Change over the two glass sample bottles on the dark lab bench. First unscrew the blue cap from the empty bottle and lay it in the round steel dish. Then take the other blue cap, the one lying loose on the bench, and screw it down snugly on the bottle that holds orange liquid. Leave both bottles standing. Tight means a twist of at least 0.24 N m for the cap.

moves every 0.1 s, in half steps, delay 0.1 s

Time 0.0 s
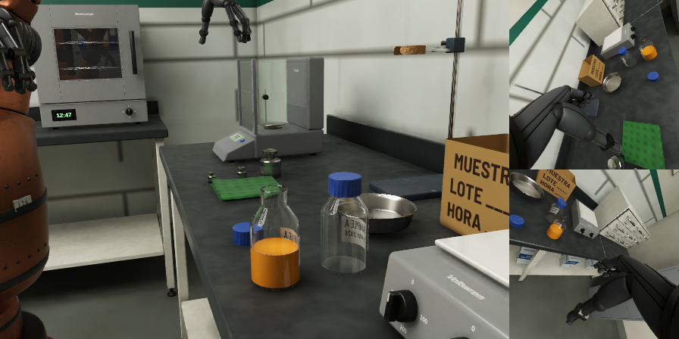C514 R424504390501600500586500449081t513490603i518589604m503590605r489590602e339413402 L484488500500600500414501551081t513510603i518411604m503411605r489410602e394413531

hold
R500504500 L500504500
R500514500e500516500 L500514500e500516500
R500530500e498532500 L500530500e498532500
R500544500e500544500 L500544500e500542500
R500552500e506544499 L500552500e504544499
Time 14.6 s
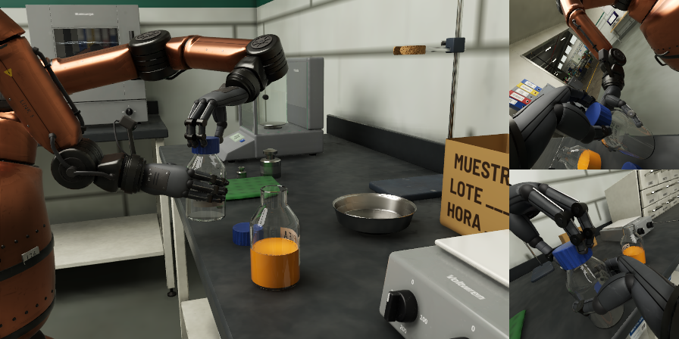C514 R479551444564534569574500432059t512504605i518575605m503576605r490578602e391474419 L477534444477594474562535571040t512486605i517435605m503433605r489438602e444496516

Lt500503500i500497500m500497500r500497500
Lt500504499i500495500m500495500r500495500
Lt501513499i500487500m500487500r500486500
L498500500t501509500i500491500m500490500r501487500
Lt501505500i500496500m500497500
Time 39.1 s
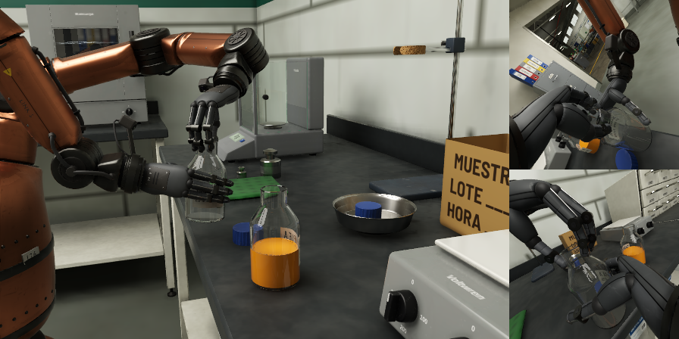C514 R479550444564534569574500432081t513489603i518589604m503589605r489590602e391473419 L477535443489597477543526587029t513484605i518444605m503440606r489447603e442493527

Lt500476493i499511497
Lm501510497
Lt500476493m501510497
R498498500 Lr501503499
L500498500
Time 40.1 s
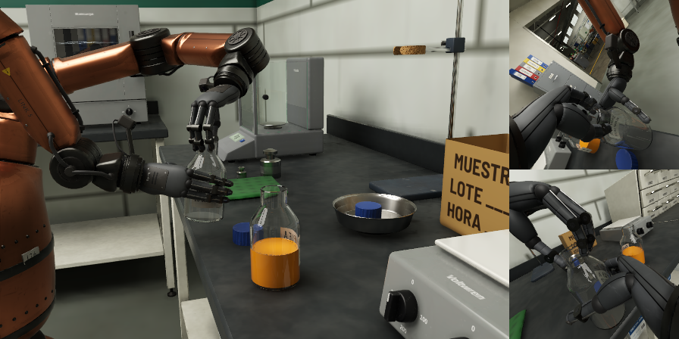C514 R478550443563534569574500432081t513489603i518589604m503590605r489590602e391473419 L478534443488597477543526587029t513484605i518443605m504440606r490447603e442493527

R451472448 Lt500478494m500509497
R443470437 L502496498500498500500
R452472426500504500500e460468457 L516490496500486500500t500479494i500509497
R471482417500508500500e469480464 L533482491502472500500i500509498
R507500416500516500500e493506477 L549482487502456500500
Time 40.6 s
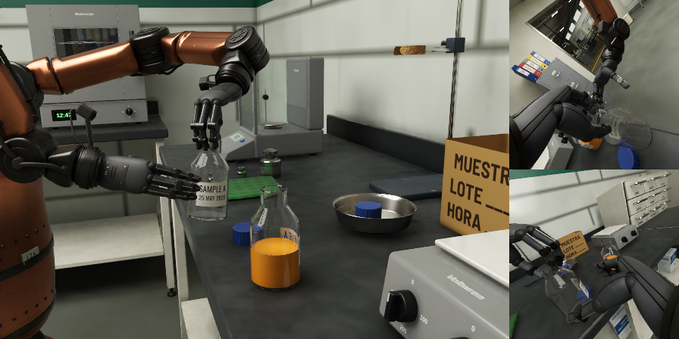C514 R466544427565534568572500431081t513489603i518589604m503590605r489590602e382465409 L480533442490597476537526589029t513484604i518444605m503440606r490447603e442493527

R539518416500524500500 L558486482504446497500t500476493i499510497
R556528420500528500500 L564492477504440497500t501473492i499512497m501510497r500504498
R559528417500528500500 L563494475504436497500t501471491i499513496m501511497
R560528419500528500500 L561496472502436500500t501470490i499514496m501511496r500505498
R556526422500526500500 L560500468504436499500t501471490r501504498
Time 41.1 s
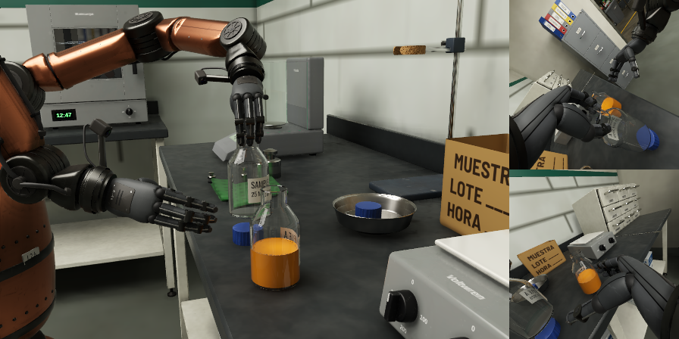C514 R478549404578534552555500417081t513489603i518589604m503590605r489590602e385472404 L496531437503598478487522597029t513483604i518444605m504440606r489448602e440485525

R546522437500522500500e527542508 L562504463504436497500t501473491i499512496
R534516455500516500500 L563506459504436497500t500475493m500510497r501503499
R517506479498510500500 L563510455504436497500t500476493i500511497
L562512449504436497500t500478494i500510497m500509497r500502499
R500498500 L561514445504436497500t499480495i500508498m500508498
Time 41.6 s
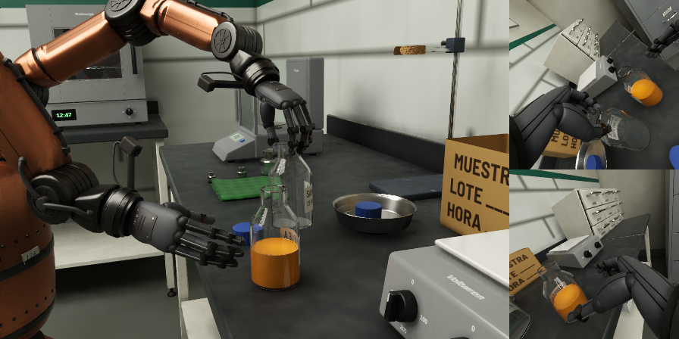C514 R488553391585535540542500409081t513489603i518589604m503590605r489590602e391481405 L513534426513598486436519574029t513483605i518444605m503440606r489448602e437476505

L557516446503438496500t499482496i499507498
L546520453503454496500t499484496i499506498m500507498r501502499
L533522463503474496500t500481495i499507498m501508497
R498498502 L521524477502486498500t500478494i499509497m501509497
L512518486502492498500t501472491i499512496m501510496
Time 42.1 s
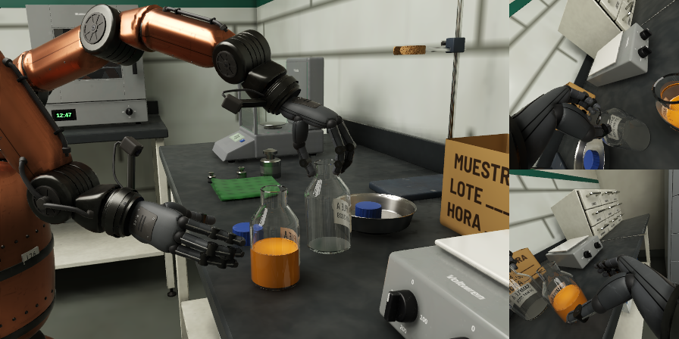C514 R488554391585535539542500409081t513489603i518589604m503590605r489590602e391481406 L526541414518598495412519544029t513484604i518443605m503440606r490447602e434487475

L505508493t501469489i499514495m500511496r500503499
Lt501468489i499515496m500512496
Lt502467488i500516495m500513496
Lr501504499
Lt501471490i500514495m501512496r501503499
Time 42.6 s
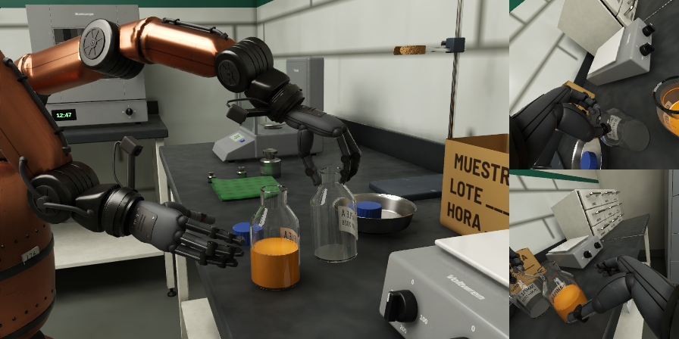C514 R488553391585535539542500409081t513489603i518589604m503590605r489590602e391481406 L527543413519598496411519542028t513483604i518444605m503440606r489447602e435493472

Lt500476493i499511497m501511497
Lt499479494i499509497m501510497
Lt499482495i499507498m500509497r501502499
Lt499484497i499506499m500508498
Lt499485497
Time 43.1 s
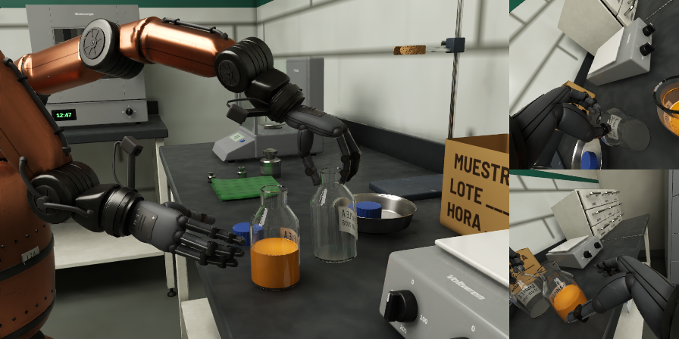C514 R488553391585535539542500409081t513489603i518589604m503590605r489590602e391481406 L527543413519598496411519542029t513483604i518444605m503440606r490447602e435493472

Lt500480495i499509498m500509497
Lt500477494
Li499509497
Lt500476493i499510497m501510497
hold
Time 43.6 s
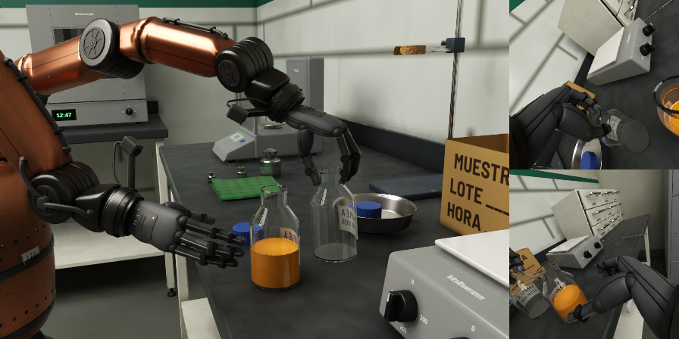C514 R488553391585535539542500409081t513489603i518589604m503590605r489590602e391481406 L527543413519598496411519542029t513484605i517444605m503441606r490447602e435493472

Lt500475493i500511497
Lr500502499
hold
Lt500477494i499510497
hold
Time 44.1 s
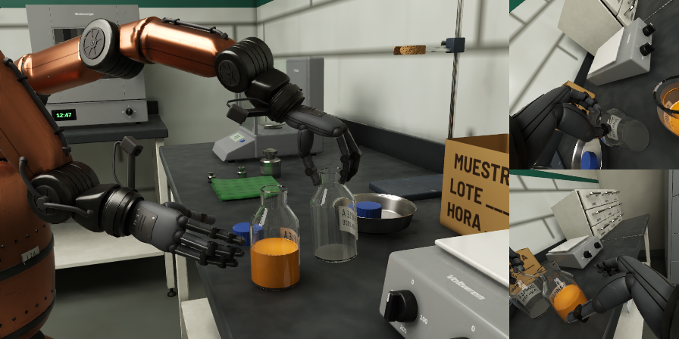C514 R488553391585535539542500409081t513489603i518589604m503590605r489590602e391481406 L527543413519598496411519542029t513483605i518444605m504440606r490447601e435493472

hold
Lt500478494i499509497
Lr500501500
hold
Lt501477494
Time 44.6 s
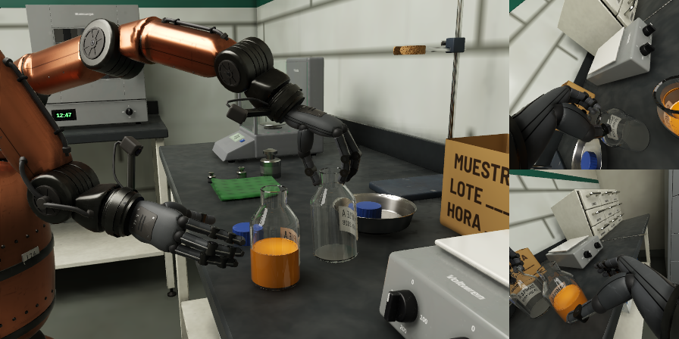C514 R488553391585535539542500409081t513489603i518589604m503590605r489590602e391481406 L527543413519598496411519542029t513484605i518444605m504440606r489447602e435493472

Lt501476493i499510497r501503499
hold
hold
hold
hold
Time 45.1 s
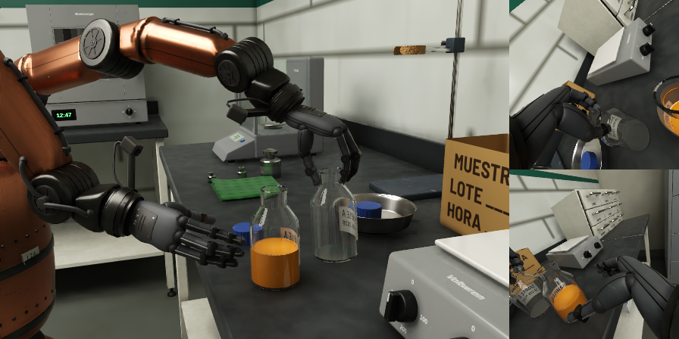C514 R488553391585535539542500409081t513489603i518589604m503590605r489590602e391481406 L527543413519598496411519542029t513483605i517444605m504440606r490447602e435493472

hold
hold
hold
hold
hold
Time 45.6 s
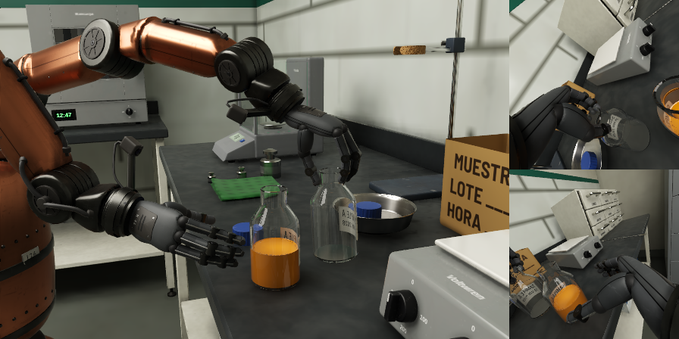C514 R488553391585535539542500409081t513489603i518589604m503590605r489590602e391481406 L527543413519598496411519542029t513483605i517444605m504440606r490447602e435493472

hold
hold
hold
hold
hold
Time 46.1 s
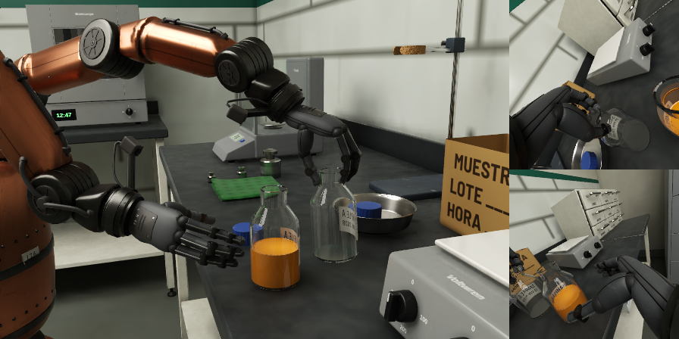C514 R488553391585535539542500409081t513489603i518589604m503590605r489590602e391481406 L527543413519598496411519542029t513483605i517444605m504440606r490447602e435493472

hold
hold
hold
hold
hold
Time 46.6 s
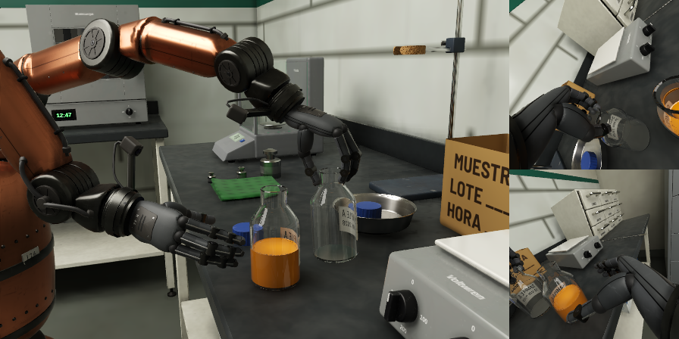C514 R488553391585535539542500409081t513489603i518589604m503590605r489590602e391481406 L527543413519598496411519542029t513483605i517444605m504440606r490447602e435493472

hold
hold
hold
hold
hold
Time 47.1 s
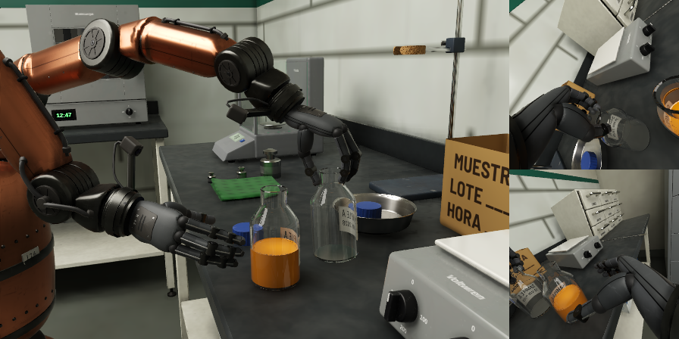C514 R488553391585535539542500409081t513489603i518589604m503590605r489590602e391481406 L527543413519598496411519542029t513483605i517444605m504440606r490447602e435493472

hold
hold
hold
hold
hold
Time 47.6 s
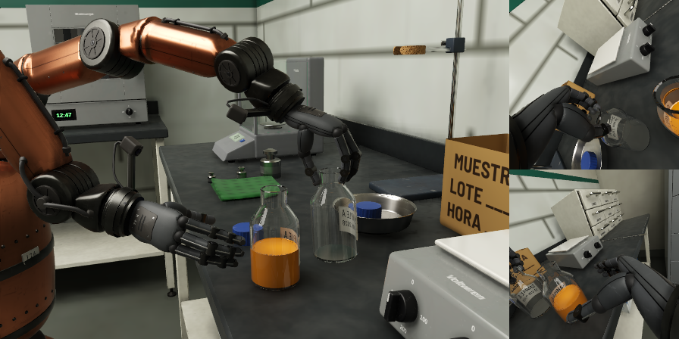C514 R488553391585535539542500409081t513489603i518589604m503590605r489590602e391481406 L527543413519598496411519542029t513483605i517444605m504440606r490447602e435493472

hold
L498500500
L498504500
L500508500
L500510500
